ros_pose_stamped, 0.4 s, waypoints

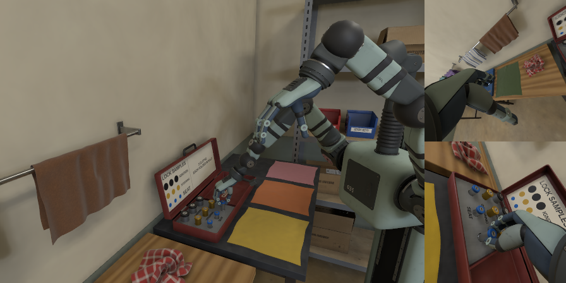R 560 -214 64, 5 -2 -100, 100 5 5, 11, tips 13 27 104, 20 51 105, 6 49 105, -9 36 47. L 520 213 472, 0 0 -100, -100 0 0, 81, tips 13 10 103, 18 -89 104, 3 -89 105, -11 -90 102. Base. Camera 734 672 616, -14 -94 -30, -99 16 -2
right_pose: {position: {x: 0.5596, y: -0.2140, z: 0.0636}, orientation: {x: 0.689, y: 0.724, z: 0.010, w: 0.028}}
right_gripper: {position: 0.0110}
right_thumb: {thumb_x: 0.0128, thumb_y: 0.0266, thumb_z: 0.1043}
right_index: {index_x: 0.0202, index_y: 0.0510, index_z: 0.1052}
right_middle: {middle_x: 0.0058, middle_y: 0.0493, middle_z: 0.1052}
right_ring: {ring_x: -0.0089, ring_y: 0.0364, ring_z: 0.0470}
left_pose: {position: {x: 0.5200, y: 0.2132, z: 0.4718}, orientation: {x: 0.707, y: -0.707, z: -0.001, w: 0.001}}
left_gripper: {position: 0.0806}
left_thumb: {thumb_x: 0.0126, thumb_y: 0.0103, thumb_z: 0.1033}
left_index: {index_x: 0.0177, index_y: -0.0890, index_z: 0.1043}
left_middle: {middle_x: 0.0034, middle_y: -0.0895, middle_z: 0.1053}
left_ring: {ring_x: -0.0105, ring_y: -0.0901, ring_z: 0.1021}
base: {forward: 0.0000, left: 0.0000, turn_left: 0.000}

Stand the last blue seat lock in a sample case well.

right_pose: {position: {x: 0.5595, y: -0.2141, z: 0.0536}, orientation: {x: 0.689, y: 0.724, z: 0.010, w: 0.029}}
right_gripper: {position: 0.0000}
right_thumb: {thumb_x: 0.0138, thumb_y: 0.0375, thumb_z: 0.1012}
right_index: {index_x: 0.0189, index_y: 0.0443, index_z: 0.1031}
right_middle: {middle_x: 0.0052, middle_y: 0.0442, middle_z: 0.1028}
right_ring: {ring_x: -0.0088, ring_y: 0.0364, ring_z: 0.0469}
left_pose: {position: {x: 0.5201, y: 0.2133, z: 0.4717}, orientation: {x: 0.707, y: -0.707, z: 0.000, w: 0.000}}
base: {forward: -0.0003, left: 0.0000, turn_left: 0.000}
